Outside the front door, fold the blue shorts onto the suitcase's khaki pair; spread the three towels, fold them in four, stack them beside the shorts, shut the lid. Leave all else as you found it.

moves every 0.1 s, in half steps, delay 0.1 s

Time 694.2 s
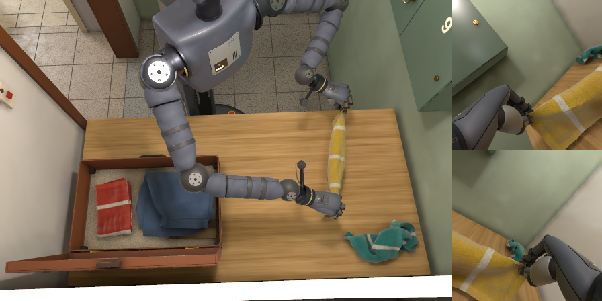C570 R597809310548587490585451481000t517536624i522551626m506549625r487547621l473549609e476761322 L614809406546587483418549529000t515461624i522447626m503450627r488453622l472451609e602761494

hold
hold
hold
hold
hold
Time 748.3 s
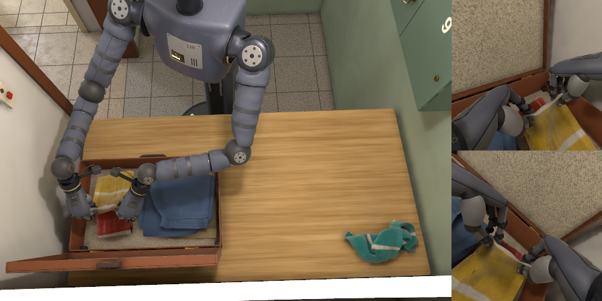C570 R377817306504600500519499402002t520536626i522554627m509553626r487547622l472549609e377777408 L400817308443582507514501599003t515466624i522449626m508447626r488456619l472417610e509781350

R501524484 L503526485504498501500e495496497
R501526484502498501500 L503524485
R501526484502498501500 L503524485503498499500
R501526484504498501500 L503526485
R501526484 L503526485503498499500
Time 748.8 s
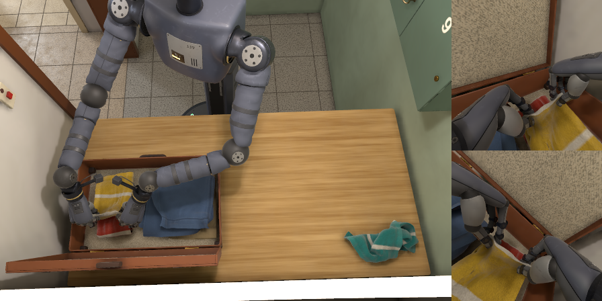C570 R378824302503600502521501402002t520536626i522554627m509553626r487547622l472549609e381775402 L400824304443582508512498599003t515466624i522449626m508447626r488456619l472417610e507780351

R501526484502500501500 L502526487504500501500
R502528487503500502500 L502526487504500501500
R501526488506500502500 L503526488506500499500
R500522490 L504522491
R501516491502500501500 L502514494503500499500
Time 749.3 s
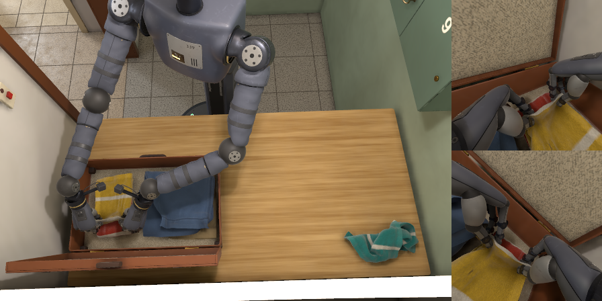C570 R378832298503600506521506402002t520536626i522554627m509553625r487547622l472549609e386769394 L401832300444582511512495599003t514466624i522449626m508447626r488456619l472417610e505780351

L501508498
hold
hold
hold
hold
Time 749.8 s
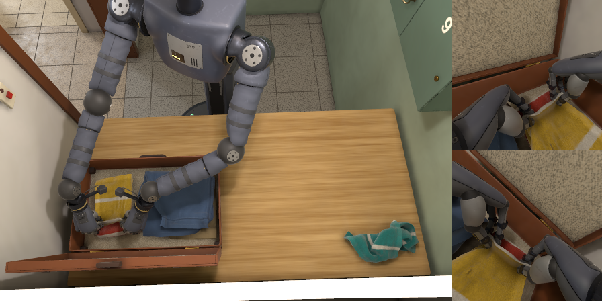C570 R378834297502600507521506402002t520536626i522554627m509553625r487547622l472549609e388767392 L401834300444582512512493599003t514466624i522449626m508447626r488456619l472417610e504780352

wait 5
R499500497 L501498496t507456475
R499498497t500538480i497478490m496490495r500504501l499504501 Lt505465483i497519491m497510494r500495501l500503500
R499496494t497514493i499499498m496502498r500512501l500509501 L501496496t502487495i499500498m497497497r499488502l500508500
R499496494t495493499i499512499m497513500r500516500l500521501 L502496494t501506500i499485501m497487500r499478503l500511499
R502496494t495489499i499515500m499515500r500516499l501517500 L502496494t501510500i499486499m498486499r500483501l500509499
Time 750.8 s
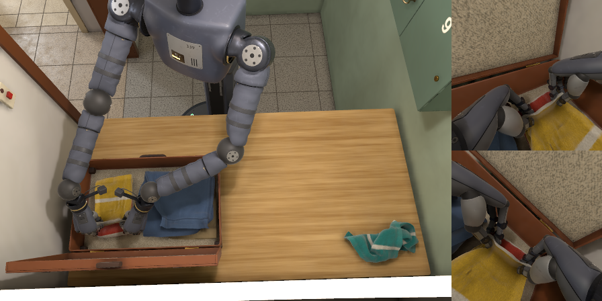C570 R378833297502600507521506402004t520536625i522555627m505555626r487551622l471553610e388766391 L401834299444582512512493599004t514465624i521447626m506445626r488451620l472420610e503780351

R502498494t495487500i499513498m499513500r500511499l501511499 L502498494t501513501i499486498m498487499
Rt497490500m499506500r500507500l501504499 L501496496t500508500i500492498m499494499r500494500
R501496496t499497500i500501499m500501500r500503500 L499496494t500502500i500497500m500499500
R501498496t500501500i500498500m500498500 L499496494i500501501
R501496496t501502500 L499496497t500492499i500501500m500501500r500501500l500502500
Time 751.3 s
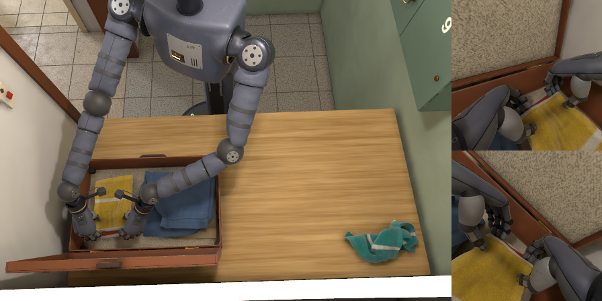C570 R378833295502600507521506402033t514523624i521571625m504570625r487569622l473570609e390763388 L401833297444582512512493599031t515476624i521430625m504430625r488432621l472429609e503779351

Lt501482496i500506498m500502499r500502500l500503500
Lt500496500i500503500m500501500r500505500l500505500
R500500500 Lt500506502i500500501r500498500l500499500
hold
Lt500507501
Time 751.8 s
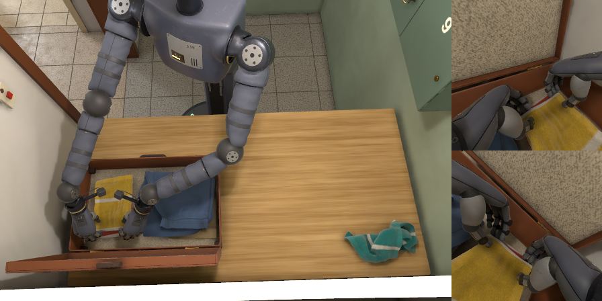C570 R378832295502600507521506402028t515525624i521568625m504568625r487569621l473570609e390761387 L401832297444582512512493599020t515468623i521434625m504432625r488435622l472433609e503779350

R500498500 L500498500i500499500r500499500
R501488503498500499500 L500486500
R499474504496500499500 L501470503497500501500
R498458511491500499500 L501454506493500500500
R497446515488500497500 L503442509492500502500e523494487
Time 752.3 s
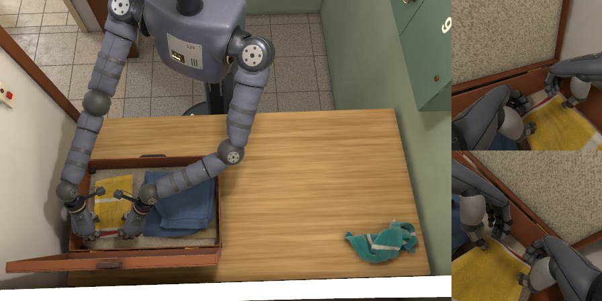C570 R378830295502600506521505402028t515525624i521568625m504568625r487569621l473570609e388765390 L401829297444582512512494599028t515475624i521432625m504432625r488431622l472430609e504778350

R500446522488500497500 L510440509491500499500e528490483
R503450524485502497500 L518444510492502497500e530490484
R508456532483504496500 L529448510492502494500e536490486
R510460538482504495500 L538452509491504492500
R511464541482504495500 L543454512492506490500
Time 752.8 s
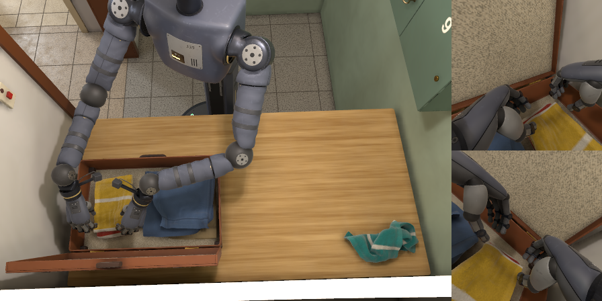C570 R379816300505600492519492402028t515525624i521568625m504568625r487569621l473570609e379777405 L405814299445584505512502599028t515475624i521432625m504432625r488431622l472430609e512776346

R511466544482504495500 L544456513492504490500
R511466544482506495500 L545456511491504489500
R513466542483506496500 L544458510491504489500
R511472534486504495500 L535464509494504491500
R508482524491502496500 L524476507497504493500
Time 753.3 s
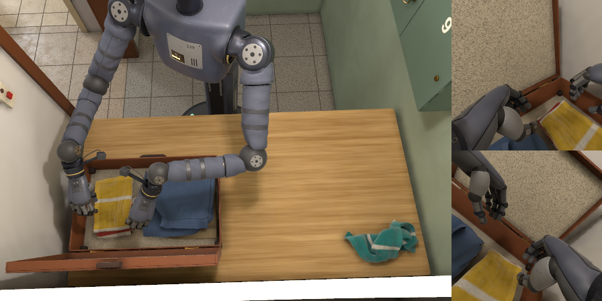C570 R382807311508597475514474404028t515525624i521568625m504568625r487569621l473570609e375786423 L417802302454589499516509598028t515475624i521432625m504432625r488431622l472430609e523773343

R504490512 L513488502
L503496499
R498500499500500500500
hold
hold
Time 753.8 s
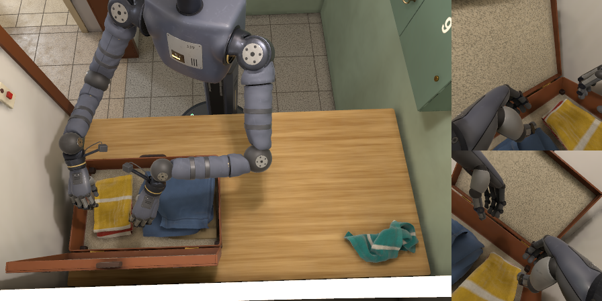C570 R383804314509595471512470406028t515525624i521568625m504568625r487569621l473570609e375788427 L421799302457590499518510598028t515475624i521432625m504432625r488431622l472430609e526771342

R502500501
hold
L500498500
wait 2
R500500500
hold
R502496501t500491500i500509500m500509500r500509500l500509500 L509498501498498499500t500508500i500492500m500492500r500492500l500491500
R501492506498502499500t500484500i500516500m500516500r500514500l500516500 L526494501495496497500
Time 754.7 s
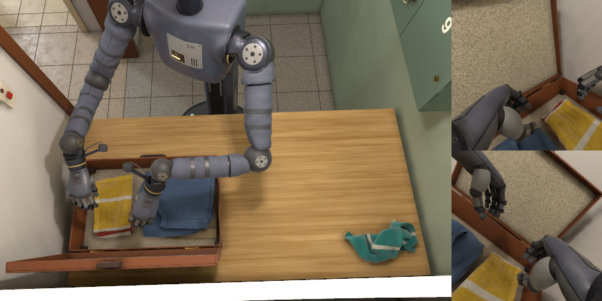C570 R383804314509595471513470406029t515525624i521569625m504569625r487569621l473571609e375788427 L421799303457590499518510598028t515475624i521432625m504432625r488431622l472430609e526771341

R502486511r500514500 L549490499493494493500m500493500e537490496
R506480516497504501500 L570484499490492491500e551486496
R508476520496504499500t500497500 L582482500488490489500e560488500
R507474522497504498500 L585482499488490489500e560488504
R505474521497504498500 L583482498488490489500e559486506
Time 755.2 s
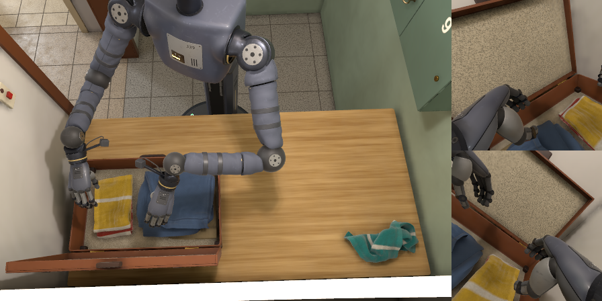C570 R384799318509594468510467406060t515509624i521584625m504584625r487584622l473586609e375790430 L438795302464592488512518598044t515483624i521424625m504424625r488423622l472421609e536769341

R505476518497504498500 L583482498489490488500e559484509
R505478518497504498500 L583482498489490488500e558482510
R505476518496504499500 L583480498486488488500e558480510
R507476519497504501500 L583482498486488488500e559480513
R507474519498506499500 L583484498489490488500e559476516
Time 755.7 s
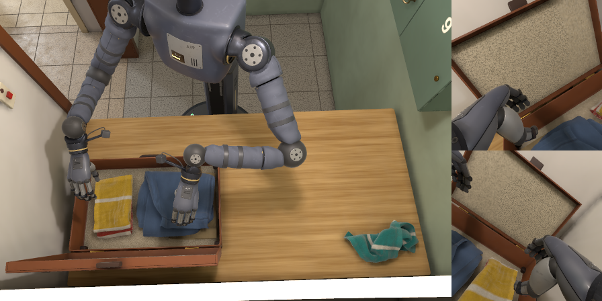C570 R385793323509593464505464407060t515509624i521584625m504584625r487584622l473586609e375791434 L461790301475593473505529596044t515483624i521424625m504424625r488423622l472421609e553765344

R505474521497506498500 L583484498489490488500e560474519
R507476519497504498500 L583482498488490489500e559472520
R507478519497504498500 L583482498488490489500e558470525
R505476518496504499500 L583484498488488489500e557468526
R503476517496504499500 L585488499492494490500
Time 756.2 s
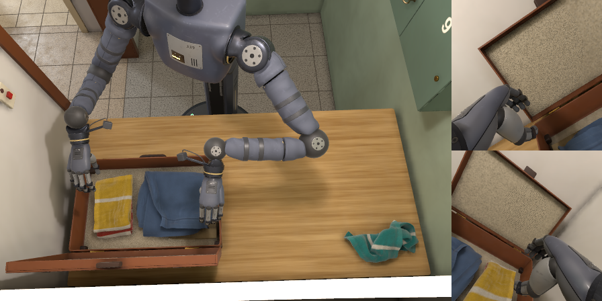C570 R387786328509592461500461408060t515509624i521584625m504584625r487584622l473586609e375792437 L484786300488591461499539592044t515483624i521424625m504424625r488423622l472421609e569757349

R504478515 L586490498497502493500
R503480514498502499500 L588492499501508496500
R502480511 L589494500501510498500
R502480511498502499500 L589494500501510498500
R501480513496502499500 L587494500501510498500
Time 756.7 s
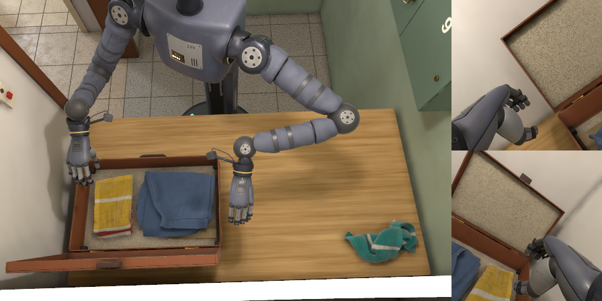C570 R388780331508591459498459409060t515509624i521584625m504584625r487584622l473586609e374792439 L508783300491591460505541591044t515483624i521424625m504424625r488423622l472421609e589741363

R501480513496502499500 L587494500502510497500
R502480511498502499500 L588496499502508497500
R502480511498502499500 L588496499502508497500
R502482511497502498500 L588496499501510498500
R502480511 L589494500503510499500e509438562
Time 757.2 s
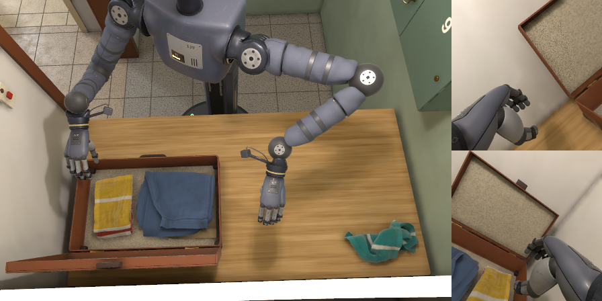C570 R388775335508589456496456410060t515509624i521584625m504584625r487584622l473586609e374792439 L532782300490592462514539591044t515483624i521424625m504424625r488423622l472421609e600716381

R502480511498502499500 L589494500504510498500
R502480511497502501500 L588494499501510498500
R502482511496502499500 L587496500501510498500
R502480511 L587496500502510497500
R502480511498502499500 L588496499502510497500
